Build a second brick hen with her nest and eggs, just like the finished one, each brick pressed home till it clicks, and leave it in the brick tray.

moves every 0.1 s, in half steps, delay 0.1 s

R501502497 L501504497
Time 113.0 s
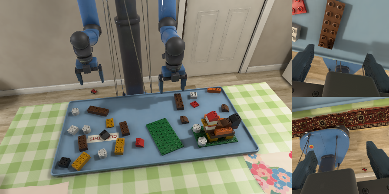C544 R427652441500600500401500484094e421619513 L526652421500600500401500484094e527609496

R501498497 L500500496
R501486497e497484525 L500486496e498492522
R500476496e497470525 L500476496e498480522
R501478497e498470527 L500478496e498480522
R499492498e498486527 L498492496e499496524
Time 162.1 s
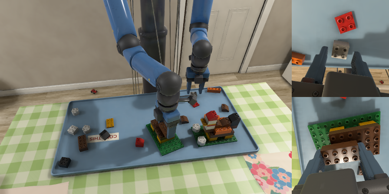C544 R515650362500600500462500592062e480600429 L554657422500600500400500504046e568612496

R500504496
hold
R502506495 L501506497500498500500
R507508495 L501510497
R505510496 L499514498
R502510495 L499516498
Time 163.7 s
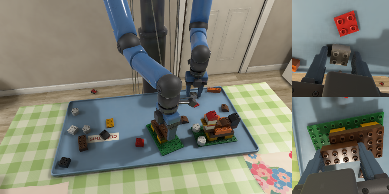C544 R515653362500600500461500592062e480599429 L554664423500600500400500504046e569612497

hold
R503504497
hold
R501504497
hold
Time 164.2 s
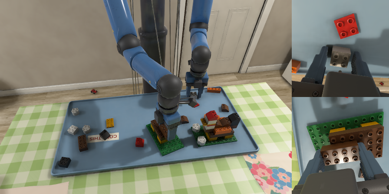C544 R516652362500600500461500592062e480600429 L554664422500600500400500503046e569612497

hold
R502506495500500500512 L501504497502500499460
L501504497502500499460
L499504498500500500460
L499504498
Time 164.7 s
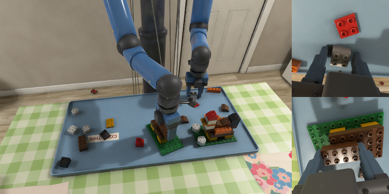C544 R515653362500600500461500592062e480600429 L554664422500600500400500503046e569612497

hold
hold
hold
L501504497500500500463
hold
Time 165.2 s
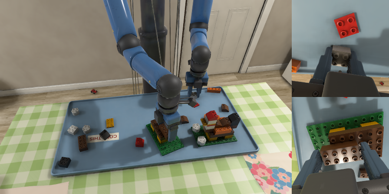C544 R515653362500600500461500592074e480600429 L554664422500600500400500503031e569612497

hold
R502502495 L498502496
R502488495 L498492494
R496472495 L496480491500498500500
R471466499500492500500 L488470477500494500500
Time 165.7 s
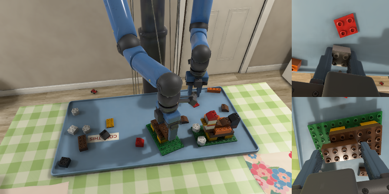C544 R515649362500600500461500592074e480600429 L554661422500600500400500503030e568612496

R442468507502482499500 L476464458502492499500
R416482511502472499500 L465464437502490499500
R398496510500466500500 L455468421500486500500
R392506510501466502500 L451474414500484500500
R393512514501466502500 L450480410500484500500
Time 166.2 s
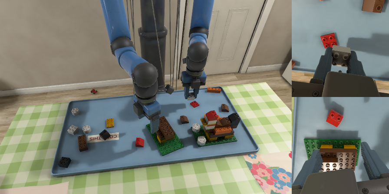C544 R491643365501600500438500579074e469605436 L544651404501600500400501491030e564613475

R395516513500464500500 L450482410501484502500
R395516513501464502472 L450484410498484501500
R395518513501466502500 L450486410498482501500
R395522513501466502500 L450488410500482500500
R395526513501466502500 L451492412500484500500
